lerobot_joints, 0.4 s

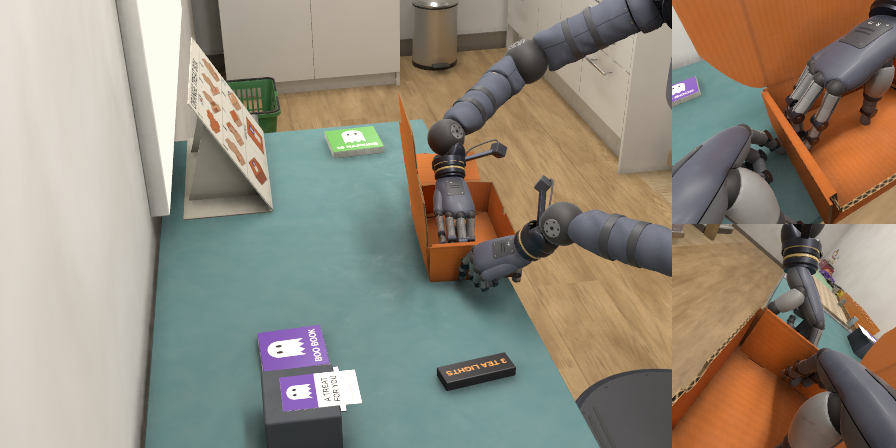R joints 58 21 -78 71 101 -47 -58, 542 29 25, 1 19 -98, 4 98 19, 91, tips 14 -12 123, 21 96 127, 5 92 126, -12 100 122, -28 101 104. L joints 32 47 -58 104 40 -41 54, 511 123 18, -6 -43 -90, -99 14 0, 57, tips 15 2 125, 19 -96 125, 6 -44 74, -10 -40 66, -21 -39 59. Torso joints 746. Base. Camera 875 1506 952, -5 -87 -50, -100 8 -4
{"right_j1.pos": 57.5, "right_j2.pos": 21.4, "right_j3.pos": -77.8, "right_j4.pos": 70.7, "right_j5.pos": 101.3, "right_j6.pos": -46.8, "right_j7.pos": -58.2, "right_grip.pos": 95, "right_thumb_x.pos": 14.4, "right_thumb_y.pos": -11.8, "right_thumb_z.pos": 123.0, "right_index_x.pos": 20.6, "right_index_y.pos": 96.0, "right_index_z.pos": 127.0, "right_middle_x.pos": 4.9, "right_middle_y.pos": 92.4, "right_middle_z.pos": 125.8, "right_ring_x.pos": -12.3, "right_ring_y.pos": 100.3, "right_ring_z.pos": 121.6, "right_little_x.pos": -27.9, "right_little_y.pos": 100.9, "right_little_z.pos": 104.1, "left_j1.pos": 31.9, "left_j2.pos": 46.6, "left_j3.pos": -58.1, "left_j4.pos": 104.0, "left_j5.pos": 40.4, "left_j6.pos": -41.4, "left_j7.pos": 54.4, "left_grip.pos": 59, "left_thumb_x.pos": 14.7, "left_thumb_y.pos": 2.3, "left_thumb_z.pos": 124.7, "left_index_x.pos": 19.3, "left_index_y.pos": -95.9, "left_index_z.pos": 125.4, "left_middle_x.pos": 6.3, "left_middle_y.pos": -43.7, "left_middle_z.pos": 74.4, "left_ring_x.pos": -10.1, "left_ring_y.pos": -40.5, "left_ring_z.pos": 66.3, "left_little_x.pos": -21.3, "left_little_y.pos": -39.5, "left_little_z.pos": 59.3, "t1.pos": 746.0, "forward.pos": 0.0, "left.pos": 0.0, "turn_left.pos": 0.0}

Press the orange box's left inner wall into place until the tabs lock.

{"right_j1.pos": 57.1, "right_j2.pos": 23.6, "right_j3.pos": -78.9, "right_j4.pos": 73.7, "right_j5.pos": 97.4, "right_j6.pos": -41.0, "right_j7.pos": -49.5, "right_grip.pos": 93, "right_thumb_x.pos": 15.2, "right_thumb_y.pos": -6.2, "right_thumb_z.pos": 124.2, "right_index_x.pos": 20.9, "right_index_y.pos": 99.9, "right_index_z.pos": 126.2, "right_middle_x.pos": 3.8, "right_middle_y.pos": 100.4, "right_middle_z.pos": 125.1, "right_ring_x.pos": -12.6, "right_ring_y.pos": 101.4, "right_ring_z.pos": 121.3, "right_little_x.pos": -27.9, "right_little_y.pos": 101.0, "right_little_z.pos": 104.6, "left_j1.pos": 35.3, "left_j2.pos": 51.3, "left_j3.pos": -63.7, "left_j4.pos": 98.3, "left_j5.pos": 67.8, "left_j6.pos": -26.1, "left_j7.pos": 37.0, "left_grip.pos": 57, "left_thumb_x.pos": 14.8, "left_thumb_y.pos": 2.2, "left_thumb_z.pos": 124.8, "left_index_x.pos": 23.6, "left_index_y.pos": -90.9, "left_index_z.pos": 126.9, "left_middle_x.pos": 6.3, "left_middle_y.pos": -43.7, "left_middle_z.pos": 74.2, "left_ring_x.pos": -10.0, "left_ring_y.pos": -40.3, "left_ring_z.pos": 66.7, "left_little_x.pos": -20.9, "left_little_y.pos": -39.6, "left_little_z.pos": 58.9, "t1.pos": 744.6, "forward.pos": 0.0, "left.pos": 0.0, "turn_left.pos": 0.0}
